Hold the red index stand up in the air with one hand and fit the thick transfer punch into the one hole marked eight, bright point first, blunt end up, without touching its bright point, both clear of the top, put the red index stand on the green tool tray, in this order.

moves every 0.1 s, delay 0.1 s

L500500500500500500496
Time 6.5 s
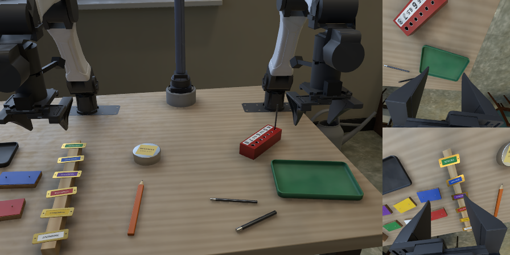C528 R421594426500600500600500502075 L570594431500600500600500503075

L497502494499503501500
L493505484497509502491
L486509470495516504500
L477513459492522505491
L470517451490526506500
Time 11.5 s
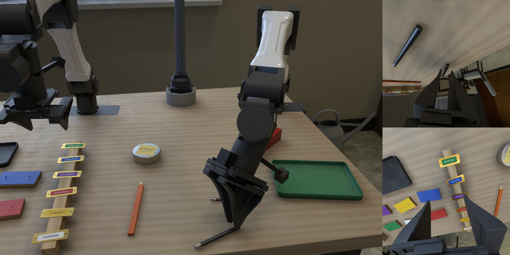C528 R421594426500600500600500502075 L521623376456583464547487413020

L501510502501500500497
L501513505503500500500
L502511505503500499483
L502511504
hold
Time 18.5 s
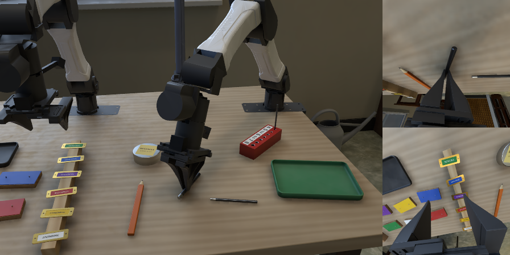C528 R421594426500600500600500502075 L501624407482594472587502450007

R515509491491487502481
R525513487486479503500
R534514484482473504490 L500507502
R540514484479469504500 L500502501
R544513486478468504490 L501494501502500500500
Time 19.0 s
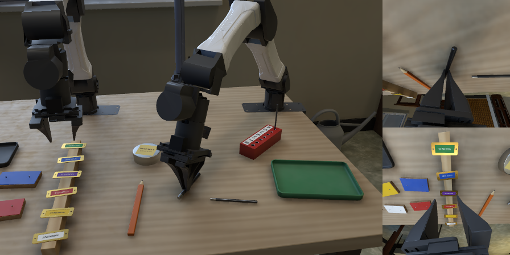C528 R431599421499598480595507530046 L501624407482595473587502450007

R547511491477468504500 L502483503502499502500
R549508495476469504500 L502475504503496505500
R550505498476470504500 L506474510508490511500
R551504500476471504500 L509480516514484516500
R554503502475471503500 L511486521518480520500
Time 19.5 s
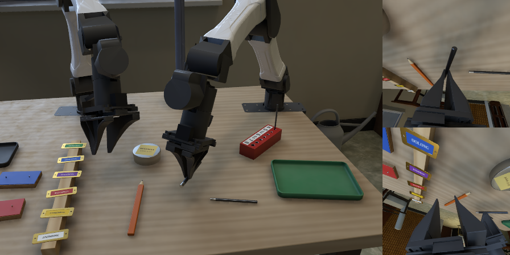C528 R454603417512584447568532566036 L503616410476595479590513458007

R557502504474472502500 L510488522519479521500
R555499508474474501500 L508485521519479521500
R554496512474475501500 L506480519520479521500
R551493517474476500500 L504476515519481519500
R551491522473476499500 L502476512517484516500
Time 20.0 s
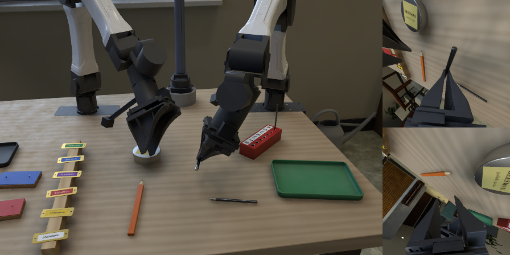C528 R480603421537558427537563569036 L507609420450587496587550499007

R546487530472478498500 L501480508513487513500
R542483536472479497500 L501485505510491509500
R533482538475482496500 L500491503505495506500
R525483536478485496500 L500495501502498503500
R516485530483489496500
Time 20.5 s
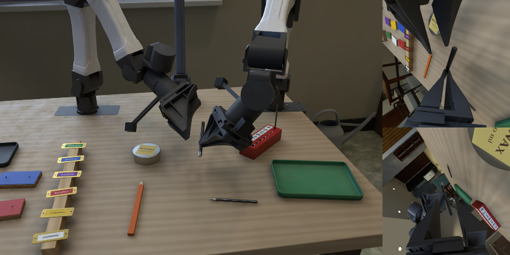C528 R501596437566521428519588543036 L508603422438578501576561521007

R509488522488493497500 L499498500
R505493513493496498500
R502497506
hold
hold
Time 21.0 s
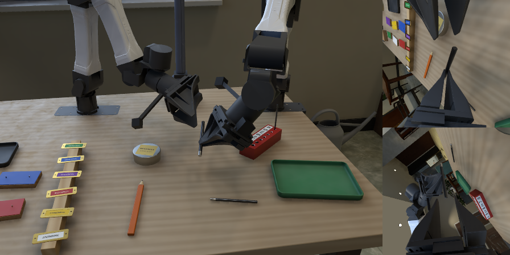C528 R503593443571511431519592534036 L508603422438578501576561521007

R503500496500501500497
R506501492500501500492
R511502488500501500500
R512504485500502501494
R512504485
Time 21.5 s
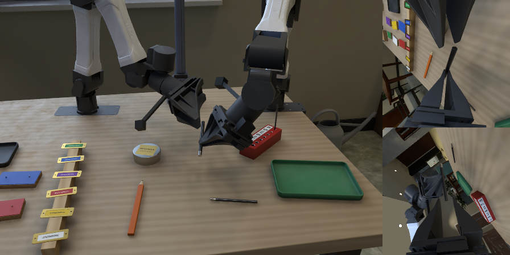C528 R507593439570511429520592534022 L508602422438578501576561521007

R509504487
R507503490
R505502493
R503501496
R502501498500500500497
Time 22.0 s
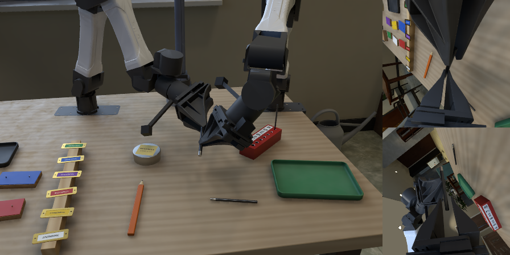C528 R510594435569511429520592533022 L508602422438578501576561521007

R501501500500500500497
R500500500500500500480
hold
hold
R500501500
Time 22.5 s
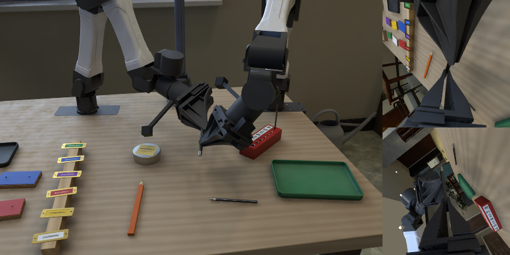C528 R510594434569511429520592533007 L508603422438578501577561521007

hold
hold
L499498500500500501515
hold
hold
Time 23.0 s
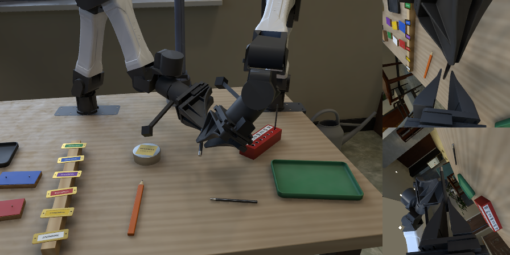C528 R510594434569511429520592533007 L508602423437578501576561521022

hold
L503495500500499500506
L509487499
L519481504496502500507
L530479513488506500500
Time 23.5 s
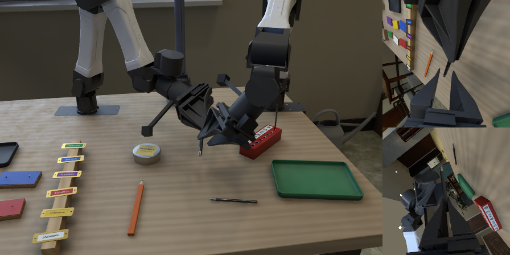C528 R510594434569511429520592533007 L511599423438578500576561520035

L538482523481510500506
L542489530476513498500
L543496535473514496506
L543504537472514495500
L542511539472514493506
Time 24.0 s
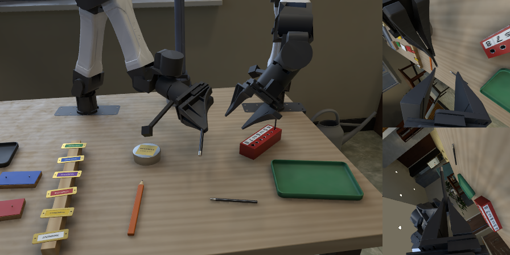C528 R510594434569511429520592533007 L530595436438576481578559481047

L539517539472514491500
L535522539473514490507
L532528538474514489500
L528531536476512488504
L524531532478511488500
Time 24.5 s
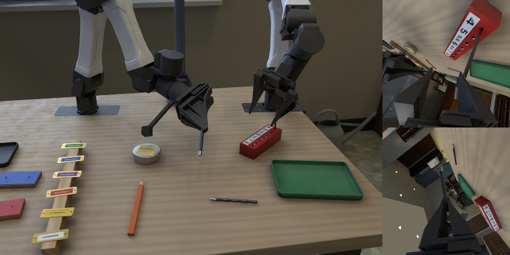C528 R510594434569511429520592533007 L545604451442573463577533445064

L519527526482509489500
L513521520487506491500
L508514514492504494500
hold
L502504504500501499503
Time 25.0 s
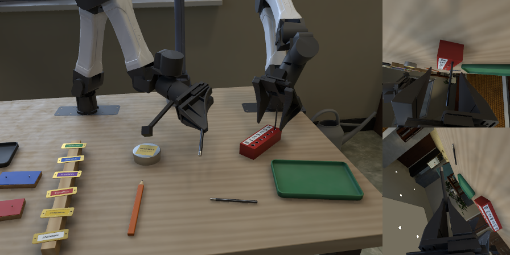C528 R510594434569511429520592533007 L552614460448569451573506432064

hold
L500503505502500500500
hold
hold
hold
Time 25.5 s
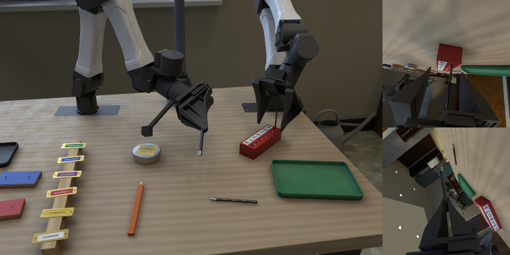C528 R510594434569511429520592533007 L553614460448570451573506432067

L501506505502500500500
L502511506502500501497
L502515507502500501500
L502515506502501501500
L502513505
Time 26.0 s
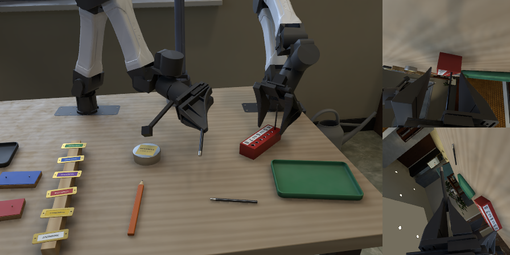C528 R510594434569511429520592533007 L553619462447570453573509432064

L502509503
hold
L500501500500500500500
hold
L500500500500500500460
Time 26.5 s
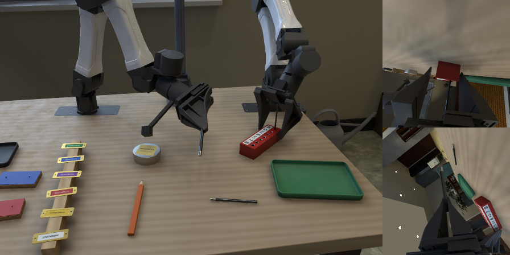C528 R510594434569511429520592533007 L554621463447571453572509432064

L500500500500500500460
L500500500500500500460
L500500500500500500490
L500500500500500500490
L500500500500500500490
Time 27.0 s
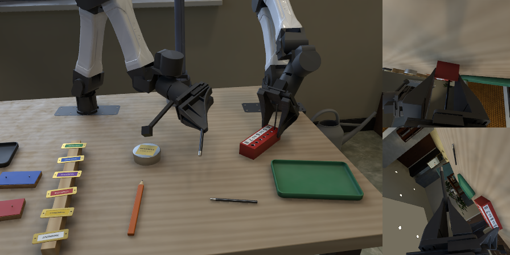C528 R510594434569511429520592533007 L554621463447571453573509432044

hold
hold
hold
hold
R509501496506501498500
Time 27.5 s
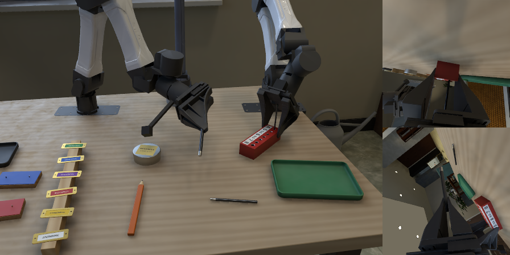C528 R510594434569511429520592533007 L554621463447571453572509432044

R520502492512502495500
R532501488521505491500
R539499486528507489500 L500499499
R541492487532510487500 L499495496499501501500
R538486490533512486500 L498488492497502501500
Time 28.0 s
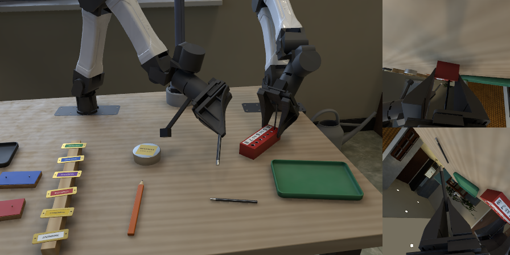C528 R522595430567525430533575557007 L554621463447571454572509432044

R532481495532515486500 L497479487495504502500
R527478500532517486500 L496471479491507503500
R519472505531519487500 L493465470489513504500
R512468508531520487500 L492463465490518504500
R504467510527520489500 L491466463491521505500
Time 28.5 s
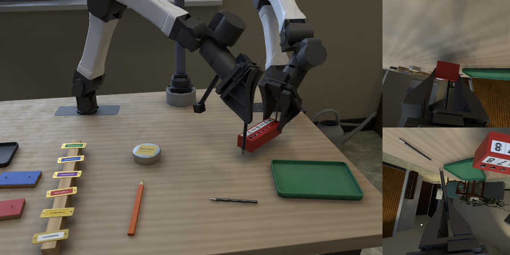C528 R536584429556549434565523572007 L553612458441570460563510423044

R500469512523519490500 L492472462492521506500
R496475510517516493500 L492479466492517506500
R496481508512511495500 L493484472492512506500
R497489505507506497500 L494488479493507505500
hold
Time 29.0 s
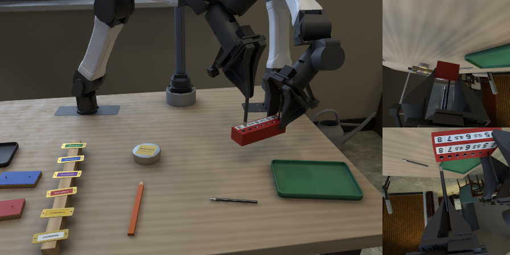C528 R535573434548561437581498559007 L552605449432568472545509411044

hold
R501499500
hold
R501502500499500499500
R501505501498499498500
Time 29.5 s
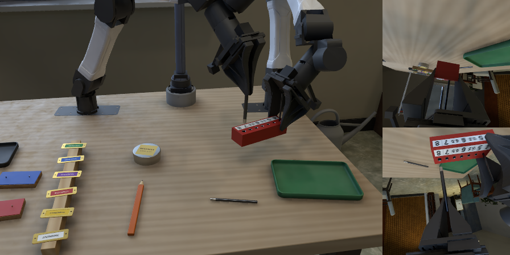C528 R535573434548561437581496558007 L552605447432568473544509411044

R500506501
R500505500
R500503500499499499500
R500502501
hold
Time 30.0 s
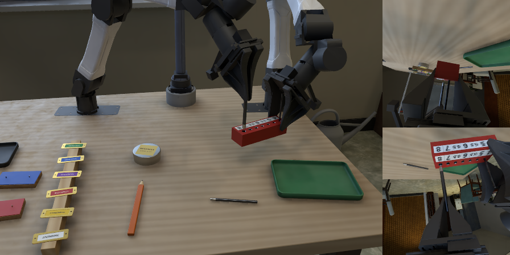C528 R534576435549560437581496559007 L552605447432568473544509411044

hold
hold
R502499500
R502500499
R501502499
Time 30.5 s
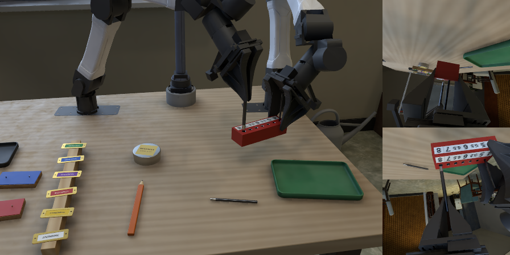C528 R534577434549560437581496559007 L552605447432568473544509411044

R501503500
R501504500
R502503500
R501502499
R500501500
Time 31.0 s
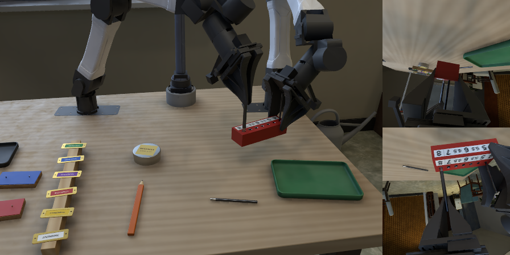C528 R534579434549560437581496559007 L552605447432568473544509411044

hold
hold
hold
R501501500
R501503500
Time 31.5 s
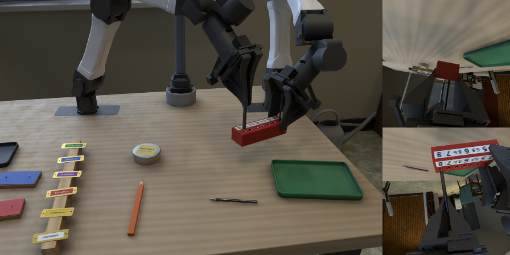C528 R535580434549560437581496559007 L552605447432568473544509411044

R501505500
R501507499
R501508499
R502506500
R501505500
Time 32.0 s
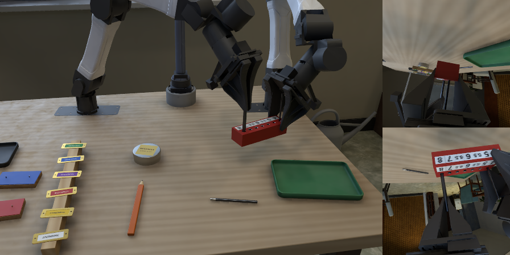C528 R535583434549560437581496559007 L552605447432568473544509411044

R501504499
hold
hold
hold
R502499500500499499517
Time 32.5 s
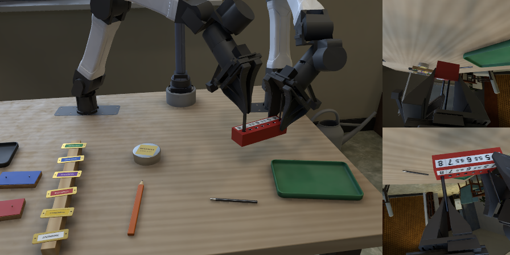C528 R535584434549560437581496559007 L552605447432568473544509411044

hold
hold
hold
R498496503
R493490510
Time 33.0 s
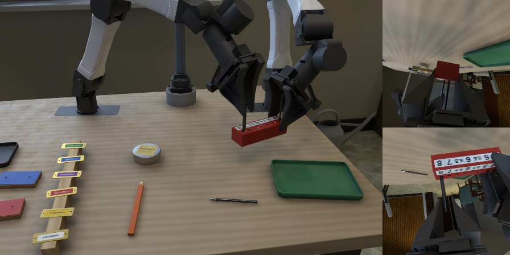C528 R535584435550559437580496560024 L552605447432568473544509411044

R483485518499500500505
R472484526
R465487529500501500506 L496491488495503505500
R463492527 L500489482495504505500
R467496521500501500500 L506487473495505505500
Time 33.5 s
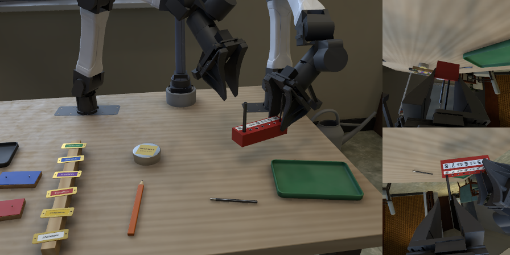C528 R523578446550559436580496559032 L553605446431568474543509410044

R474499516500501501500 L513486463495506505500
R484500510 L519490458495507505500
R492500505 L522494456495507506500
R497500501500500500503 L524498457495507507500
L526500459495507508500
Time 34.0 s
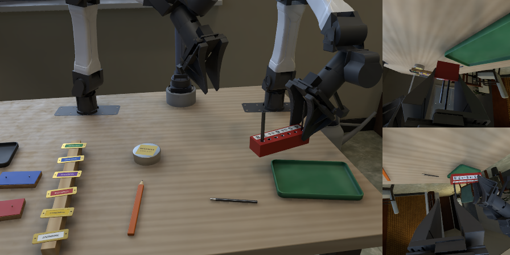C528 R515578450549560436581497559035 L565604431429568481534510407044

L526502463494506509500
L523503468495505509500
L517503474495503509500
L511502479495501509500
L504499485496500508500
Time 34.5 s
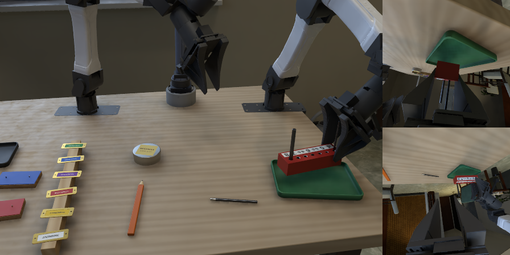C528 R515578450549560436581497559035 L577609420425565486526509404044

hold
hold
hold
L492493495
L492497494498499508500
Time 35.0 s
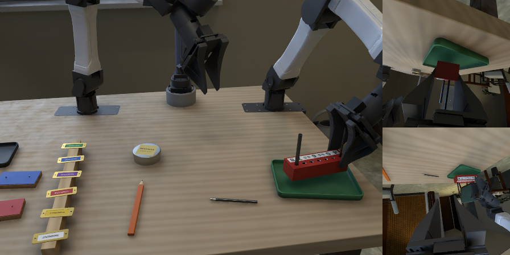C528 R515578450549560436581497559035 L580610418425564486525509403044

L492501494
L493504494
L494505495498499506500
L494504496498499505500
L495502498499499504500
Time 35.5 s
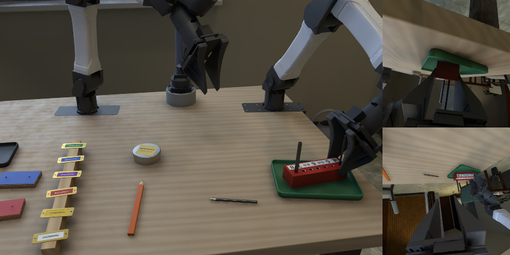C528 R515578450549560436581497559035 L580616417424564488523509403044

L495501498499499503500
L497502498499500502500
L499502499499500501500
L498502499
hold
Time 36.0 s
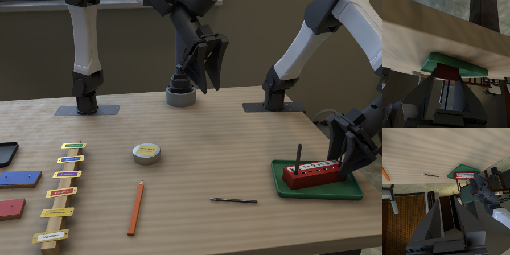C528 R515578450549560436581497559035 L580617417424563488524509403044

hold
L499502499499500501518
hold
L499502499500500500500
hold
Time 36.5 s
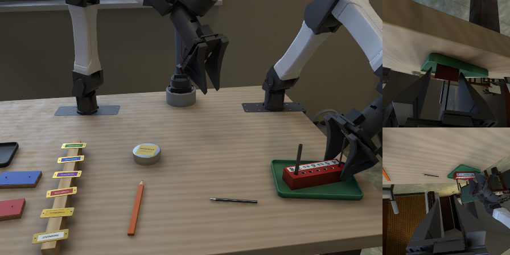C528 R515578450549560436581497559035 L580617417424563487524509403062

L502497499500499500500
L505488500500498500500
L513479501500493500500
L525473502500486500503
L532472504500482500500
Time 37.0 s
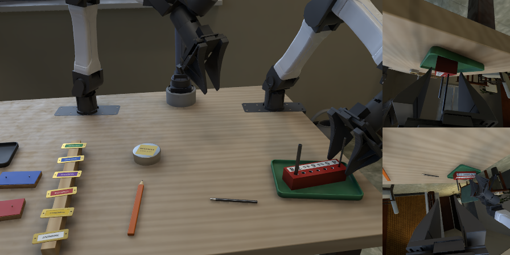C528 R515578450549560436581497559035 L585611417425563480532509406065

L533473507500481500500
L529475508500483500500
L523480508500487501500
L514487507500491501500
L506493504
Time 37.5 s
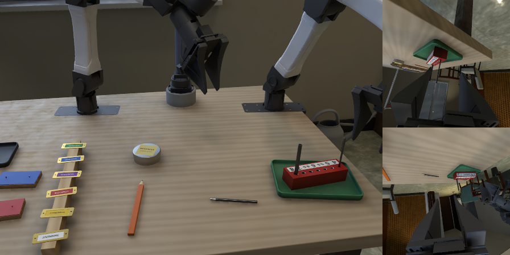C528 R515578450549560436581497559035 L597601420432563463554508416065

hold
hold
hold
hold
hold
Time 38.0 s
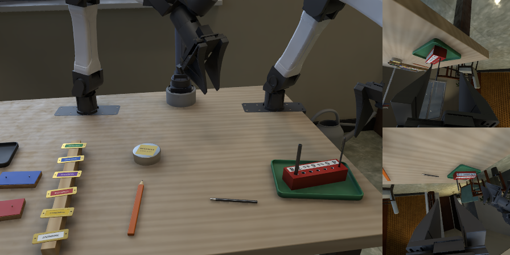C528 R515578450549560436581497559035 L597601420433563462555509417065

hold
hold
hold
hold
hold
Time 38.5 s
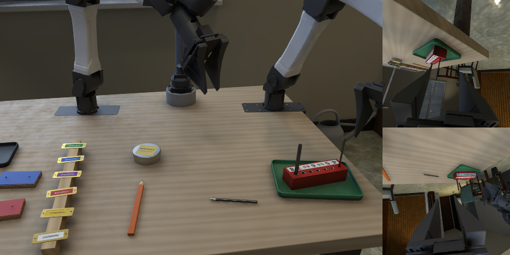C528 R515578450549560436581497559035 L597601420433563462555509417065

hold
hold
hold
hold
hold
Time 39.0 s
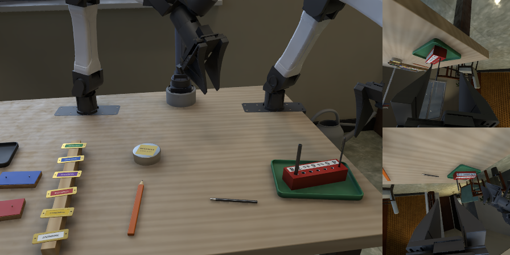C528 R515578450549560436581497559035 L597601420433563462555509417065

done
